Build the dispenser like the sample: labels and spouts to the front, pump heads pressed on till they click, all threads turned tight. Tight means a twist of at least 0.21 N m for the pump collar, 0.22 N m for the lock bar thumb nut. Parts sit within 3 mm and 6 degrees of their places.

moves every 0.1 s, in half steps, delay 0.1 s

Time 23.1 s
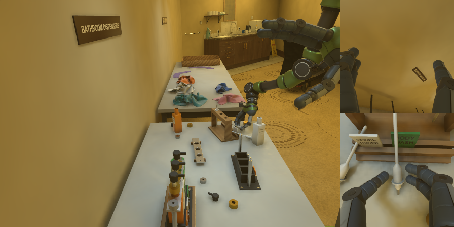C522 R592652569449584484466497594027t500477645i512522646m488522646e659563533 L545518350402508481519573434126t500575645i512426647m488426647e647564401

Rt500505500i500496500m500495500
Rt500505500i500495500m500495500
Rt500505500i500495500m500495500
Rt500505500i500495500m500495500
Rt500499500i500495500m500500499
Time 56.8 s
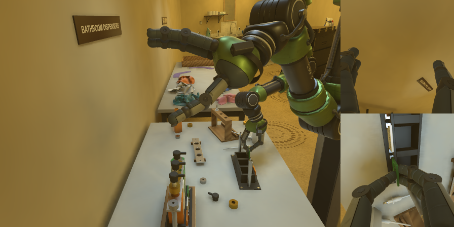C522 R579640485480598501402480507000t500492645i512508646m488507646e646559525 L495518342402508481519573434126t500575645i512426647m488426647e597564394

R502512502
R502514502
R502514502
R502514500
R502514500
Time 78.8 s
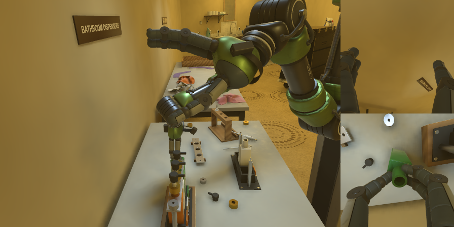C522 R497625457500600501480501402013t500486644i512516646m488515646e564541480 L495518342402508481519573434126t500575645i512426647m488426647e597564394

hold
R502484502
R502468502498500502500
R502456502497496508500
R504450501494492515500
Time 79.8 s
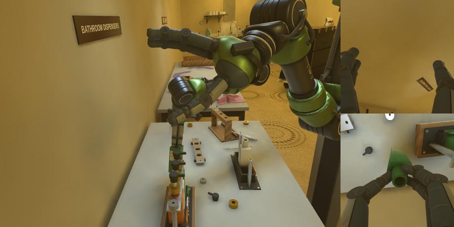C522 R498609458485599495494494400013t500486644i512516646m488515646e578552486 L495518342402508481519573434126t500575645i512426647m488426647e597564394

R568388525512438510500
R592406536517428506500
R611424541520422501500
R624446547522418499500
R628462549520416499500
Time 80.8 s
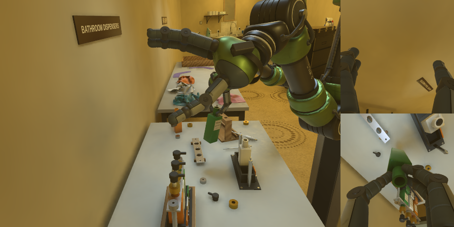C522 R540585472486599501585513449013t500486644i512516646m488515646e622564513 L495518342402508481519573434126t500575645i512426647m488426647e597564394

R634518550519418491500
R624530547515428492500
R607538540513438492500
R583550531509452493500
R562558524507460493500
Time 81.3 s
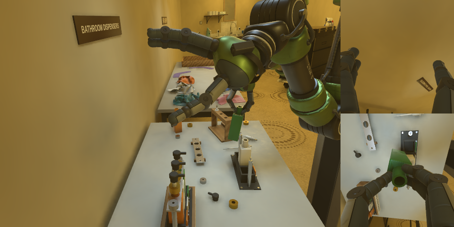C522 R565591481490599506599510501013t500486644i512516646m488515646e645557537 L495518342402508481519573434126t500575645i512426647m488426647e597564394

R543572516507466493500
R528580510505470493500
R517578506503478495500
R510568503501486496500
R504544501
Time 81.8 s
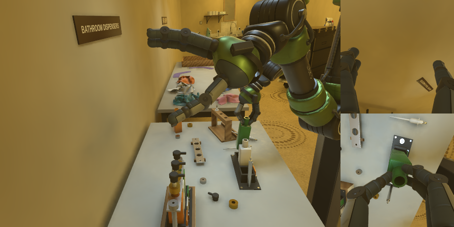C522 R573606484493599508597505523013t500486644i512516646m488515646e652551547 L495518342402508481519573434126t500575645i512426647m488426647e597564394

hold
hold
R502500500t500521490i500479491
hold
hold
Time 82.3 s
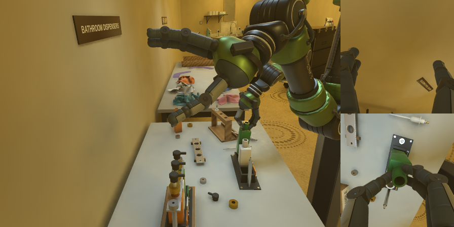C522 R573610484494599508597504525013t500485644i512516646m488515646e653551546 L495518342402508481519573434126t500575645i512426647m488426647e597564394

hold
hold
R502498498
hold
hold
hold
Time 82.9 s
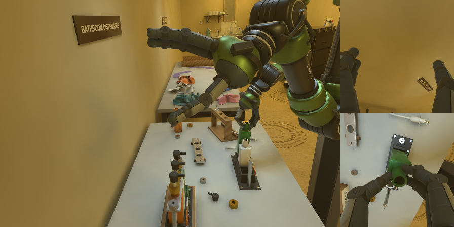C522 R573610483494599508597504525013t500485644i512516646m488515646e652551546 L495518342402508481519573434126t500575645i512426647m488426647e597564394

hold
R500502500502500500500
R500508500504500497500
R498512500505500495500
R498512500505500495500
R498512500
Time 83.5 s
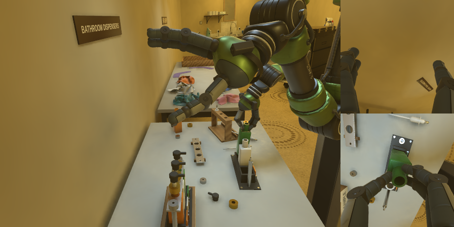C522 R573611483495599510597503525013t500485644i512516646m488515646e652552545 L495518342402508481519573434126t500575645i512426647m488426647e597564394

R500512500
R502512500
R504510497
R508506497
R505502495
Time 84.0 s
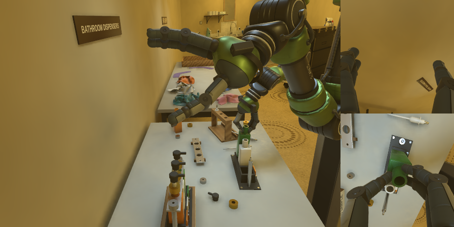C522 R572614483496599511597501525013t500485644i512515646m488515646e651552544 L495518342402508481519573434126t500575645i512426647m488426647e597564394

R506500497500502498500
R500500502497502496500
R497502506495500495500
R493502509493500493500
R493504511491500493500
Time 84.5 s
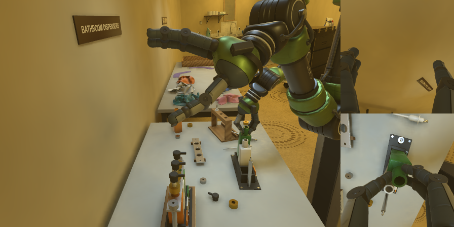C522 R573615483498599510597499524013t500485644i512515646m488515646e651553543 L495518342402508481519573434126t500575645i512426647m488426647e597564394

R493504511491500493500
R491504511491500495500
R493506511493500495500
R495508507
R499510504
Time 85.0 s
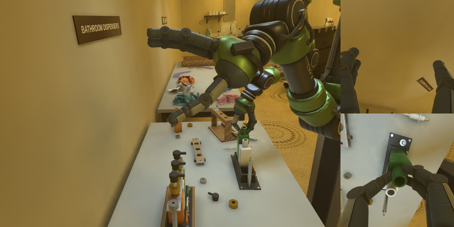C522 R571616485503600504597496525013t500485644i512515646m488515646e656552537 L495518342402508481519573434126t500575645i512426647m488426647e597564394

R500512500
R502514500
R502514500
R502514502
R502512502
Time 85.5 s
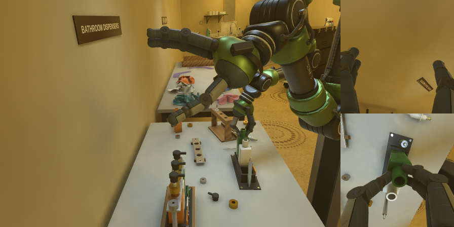C522 R570619486503600503597496525013t500485644i512515646m488515646e657553536 L495518342402508481519573434126t500575645i512426647m488426647e597564394

R502512502
R502512500
R502514500
R502514500
R502514500
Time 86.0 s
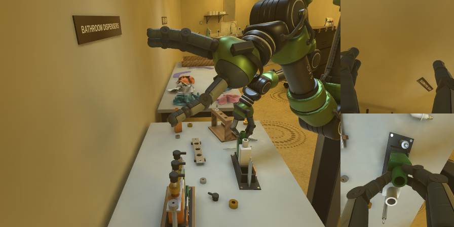C522 R570622486503600503597496525013t500485644i512515646m488515646e657553536 L495518342402508481519573434126t500575645i512426647m488426647e597564394

R502512500
R502510500
hold
Rt500520491m500478490
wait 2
R502498502
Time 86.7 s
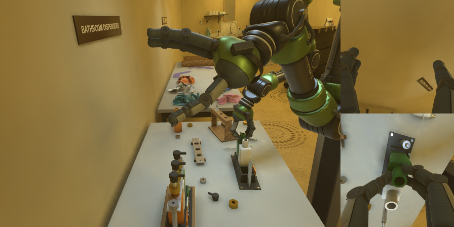C522 R570625486503600503597496525013t500485644i512515646m488515646e656553535 L495518342402508481519573434126t500575645i512426647m488426647e597564394

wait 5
R502500500t500511496i500489496m500489496
Rt500501500i500499500m500499500
Rt500499500i500501500m500501500
Rt500498500i500502500m500503500
Rt500497500i500503500m500503500
Rt500492500i500507500m500508500
Ri500508500
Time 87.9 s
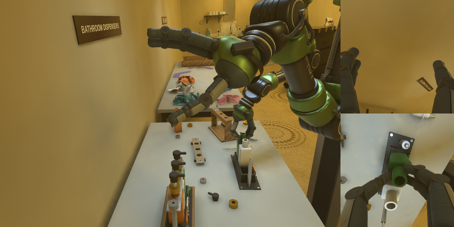C522 R571625486503600503597496525021t500481645i512519647m488519647e656553535 L495518342402508481519573434126t500575645i512426647m488426647e597564394

hold
Rt500497501i500502500
hold
R502490502
R502470502
R499452504500502500500t500497500i500502500m500503500
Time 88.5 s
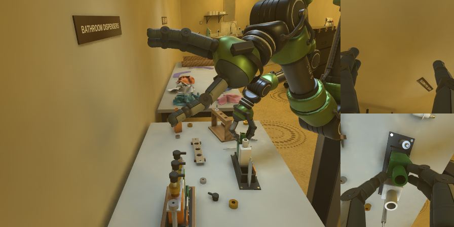C522 R570624486503600503597496525034t500474646i512526647m488525647e656553535 L495518342402508481519573434126t500575645i512426647m488426647e597564394

R491440507500506500500
R471438520500516502500
R443442540500530502500
R416450562500544502500
R396460581500556502500
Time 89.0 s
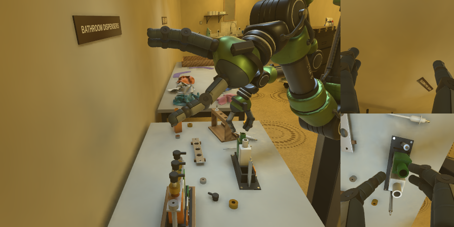C522 R566614488503600503598497517039t500471646i512527647m488528647e657554532 L495518342402508481519573434126t500575645i512426647m488426647e597564394

R388466593503568504500
R385474601503578504500
R389480604503584504500
R396484606503588504500
R402486605503588504500
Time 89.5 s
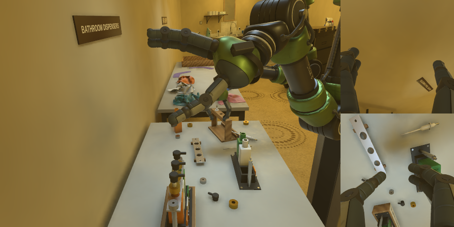C522 R545607507503600502596498470040t500471646i512528647m488528647e645561514 L495518342402508481519573434126t500575645i512426647m488426647e597564394

R407488602503590504500
R411488601503590504500
R413490601503590504500
R414490603503590504500
R416492605503588504500
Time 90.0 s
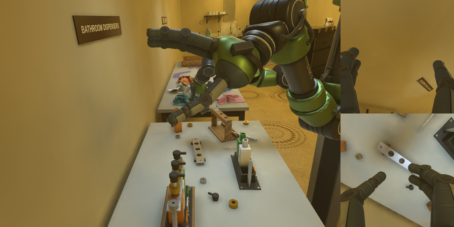C522 R526605528502600501560499420040t500471646i512528647m488528647e620565510 L495518342402508481519573434126t500575645i512426647m488426647e597564394

R416492609502588502500
R419492614502588502500
R420494622500588502500
R421496630500586502500
R430502635500578502500
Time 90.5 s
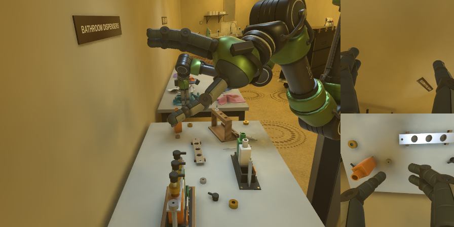C522 R508604551501600500501500400040t500471646i512528647m488528647e592560516 L495518342402508481519573434126t500575645i512426647m488426647e597564394

R444508633500568502500
R466520616502554502500
R487534591502540502500
R502546560502528502500
R509554533500518502500
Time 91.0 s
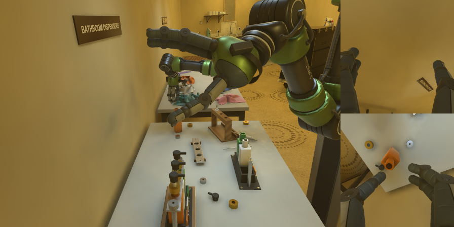C522 R498607576500600500455500410040t500471646i512528647m488528647e571549529 L495518342402508481519572434126t500575645i512426647m488426647e597564394

R508546513500512500500
R506530503
hold
hold
hold
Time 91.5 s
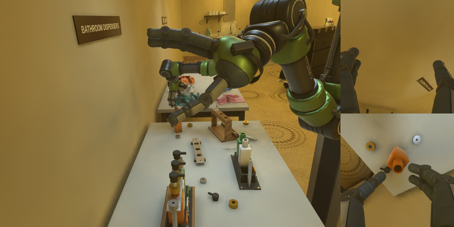C522 R499615581500600500447500415040t500471646i512528647m488528647e568547532 L495518342402508481519573434126t500575645i512426647m488426647e597564394

hold
R502512498500496502500t500505500i500496500m500496500
R502526498500494502500t500507498i500495499m500495499
R504540497500494500500t500503500i500497500m500497500
R502544500500496500500t500508498i500494499m500494499
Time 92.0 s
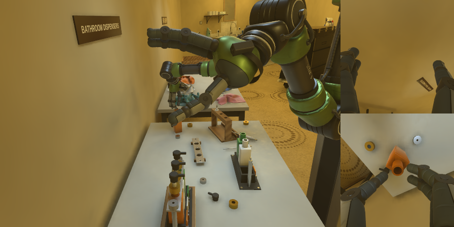C522 R499618580500600500449500414031t500476645i512524646m488524646e569547532 L495518342402508481519573434126t500575645i512426647m488426647e597564394

R502540500t500515495i500488497m500489497
R502534500t500498500i500501500m500500501
R504522499t500493502m500504501
Rt500490503i500507502m500506502
Ri500503501
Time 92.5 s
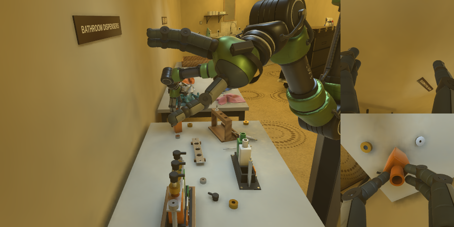C522 R499625580500600500450500413028t500477645i512522646m488522646e567546532 L495518342402508481519572434126t500575645i512426647m488426647e597564394

Rt500503500i500496500m500496500
Rt500505500m500494500
Rt500505500i500495500
Rt500505500i500495500m500495500
Rt500505500i500495500m500494500
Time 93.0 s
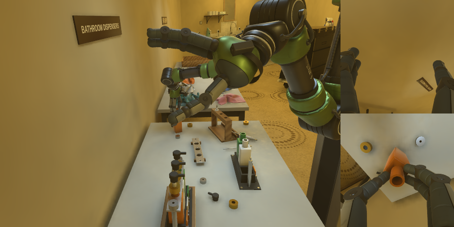C522 R499625580500600500450500413022t500479646i512519647m488518647e567546532 L495518342402508481519573434126t500575645i512426647m488426647e597564394

Rt500503500i500495500m500494500
Rt500499500i500495500m500497500
Ri500495500m500500499
Rt500508498i500496499m500494498
Rt500518493i500491496m500488495
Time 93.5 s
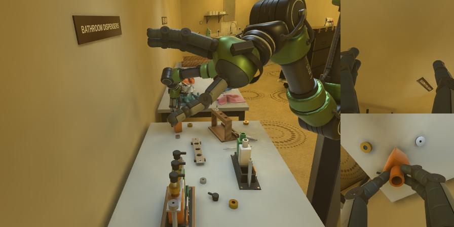C522 R499625580500600500450500413017t500480646i512514647m488515647e567546532 L495518342402508481519573434126t500575645i512426647m488426647e597564394

Rt500522491i500487494m500484494
Rt500519492
Rt500518492i500485494
Rm500484494
Rt500519491i500485493
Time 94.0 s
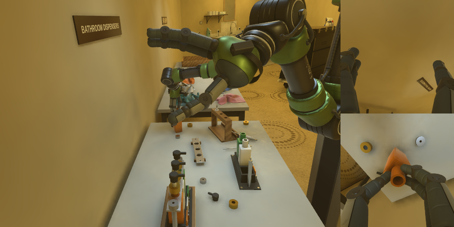C522 R499625581500600500450500413013t500483645i512514647m488513647e567546532 L495518342402508481519572434126t500575645i512426647m488426647e597564394

hold
Ri500484493m500483493
R502486500t500520491i500483492m500482492
R502464500i500482492
R502434500t500522490i500481491m500481491
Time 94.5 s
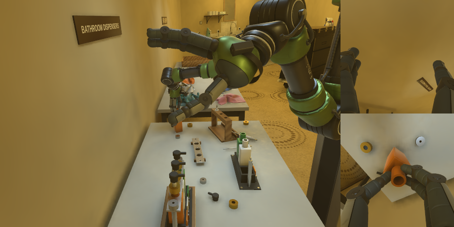C522 R499625580500600500450500413013t500484645i512514647m488513647e567546532 L495518342402508481519572434126t500575645i512426647m488426647e597564394

R502406500t500523489i500480491m500479491
R501398496501498504500t500524488i500479490m500479490
R497408492504496512500
R491424477505488520500
R481434454505480523500
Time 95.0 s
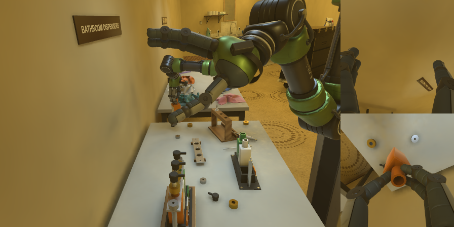C522 R498608580496600501451499413012t500484644i512514647m488513647e571549531 L495518342402508481519572434126t500575645i512426647m488426647e597564394

R481440420505468523500
R488444385505458522500
R505452360504448518500
R523460349502440514500
R539468347501436510500
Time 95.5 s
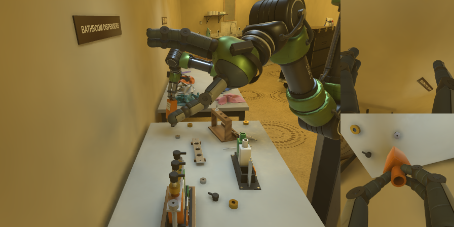C522 R495596560481598502476497403012t500484644i512514647m488513647e582556521 L495518342402508481519572434126t500575645i512426647m488426647e597564394

R552472349501432506500
R562476352503428504500
R568478355504424501500
R575480358508422499500
R581482359510418497500
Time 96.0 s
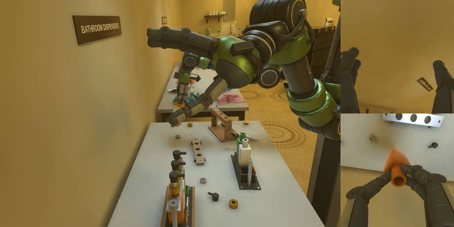C522 R505591529479597494526500403012t500484644i512514646m488513647e602563512 L495518342402508481519573434126t500575645i512426647m488426647e597564394

R586484363512416496500
R592486364511414494500
R594488368514412496500
R599490371514412496500
R602492377516410496500
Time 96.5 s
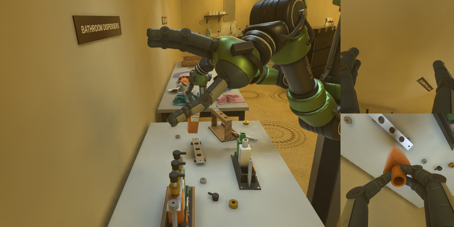C522 R522588500486599493576506435012t500484644i512514646m488513647e621565511 L495518342402508481519573434126t500575645i512426647m488426647e597564394

R604494380516410498500
R607496384516410498500
R611498387516410500500t500523489i500478489
R616502391516410500500
R622508394516412500500
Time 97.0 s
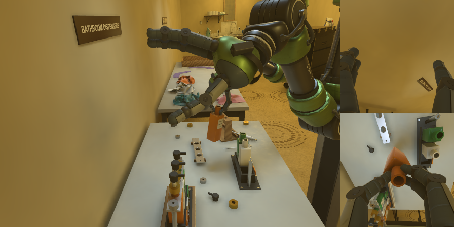C522 R543587476491600498599509494012t500484644i512514646m488513646e633563519 L495518342402508481519573434126t500575645i512426647m488426647e597564394

R622514402514416498500
R619524413514422496500
R603534431514434496500
R580548450513450494500
R552564470511468494500
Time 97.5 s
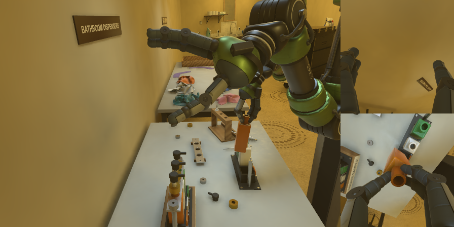C522 R566591457491599505587506548012t500484645i512514646m488513646e634561531 L495518342402508481519573434126t500575645i512426647m488426647e597564394

R528580486507484495500
R512586496
R504582499
R502562502
hold
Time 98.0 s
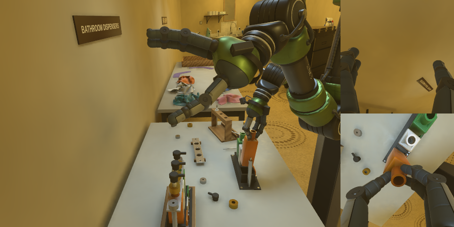C522 R570607454493599508582501557012t500484645i512514646m488513646e633561534 L495518342402508481519573434126t500575645i512426647m488426647e597564394

hold
hold
hold
R502500500
R500502500502500498500
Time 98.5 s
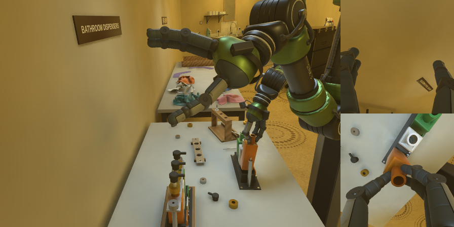C522 R570610455493599508582501557012t500484645i512514646m488513646e633560534 L495518342402508481519573434126t500575645i512426647m488426647e597564394

R500506500503502495500
R498508500503504494500
R498510500503504494500
R500512502
R502512502
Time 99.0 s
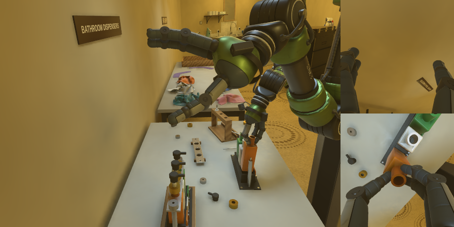C522 R570612454497599510583497556012t500484645i512514646m488513646e632561532 L495518342402508481519573434126t500575645i512426647m488426647e597564394

R502512502
R504510499
R506506497
hold
R506498497
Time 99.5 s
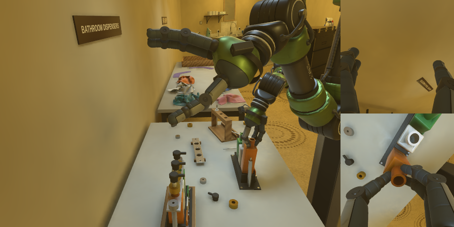C522 R570615454497599510583497555012t500484645i512514646m488513646e632561532 L495518342402508481519573434126t500575645i512426647m488426647e597564394

R500500502497500496500
R497500506495500495500
R493502511493500493500
R493502511491500493500t500523490i500477489
R494504513491500493500
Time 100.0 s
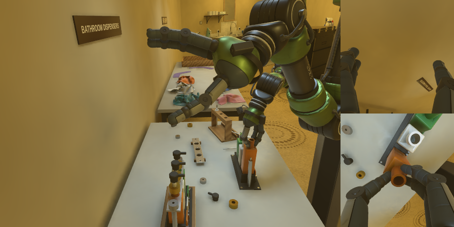C522 R570615455500600508583496555012t500484645i512514646m488513646e633561531 L495518342402508481519573434126t500575645i512426647m488426647e597564394

R494504513491500495500
R493506511494500497500
R497508506
R500512502
R502512502
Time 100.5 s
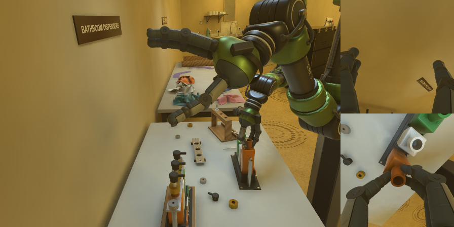C522 R568617457503600503583496556012t500484645i512514646m488513646e636561531 L495518342402508481519573434126t500575645i512426647m488426647e597564394

R502514502500500500500
R502512502
R502514502
R502512500
R502512500
